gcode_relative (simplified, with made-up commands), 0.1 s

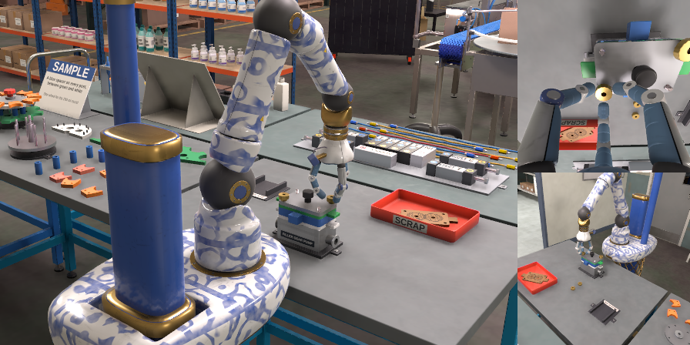R 431 -21 141, 0 0 -100, 52 85 1, 30, tips 0 -23 146, 20 12 147, -20 11 147. Base. Camera -877 -813 784, 73 57 -36, 62 -79 1

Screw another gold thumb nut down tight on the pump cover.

G91 G1 X0.0 Y0.0 Z0.0 A-0.3 B-0.3 C12.7 S29.7
